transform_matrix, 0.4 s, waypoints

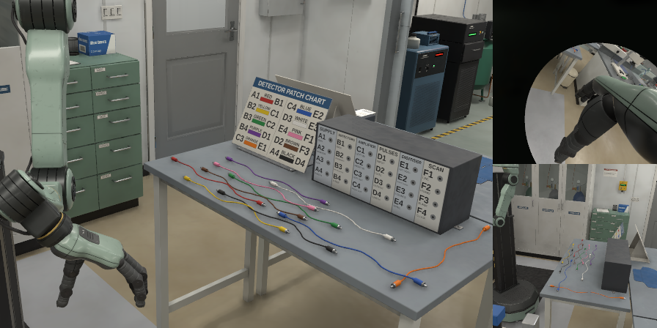R 160 -473 188, 0 3 -100, 100 0 0, 115, tips 19 -13 148, 27 125 149, 5 126 150, -16 126 145. Base. Camera 152 -1413 831, 27 89 -37, 96 -27 4
matrix: -0.002 1.000 -0.001 0.160 1.000 0.002 0.027 -0.473 0.027 -0.001 -1.000 0.188; gripper: 0.115; thumb: 0.019 -0.013 0.148; index: 0.027 0.125 0.149; middle: 0.005 0.126 0.150; ring: -0.016 0.126 0.145
base: 0.000 0.000 0.000

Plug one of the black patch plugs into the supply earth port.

matrix: -0.003 1.000 0.000 0.154 1.000 0.003 0.002 -0.498 0.002 0.000 -1.000 0.193
base: 0.032 0.000 0.010
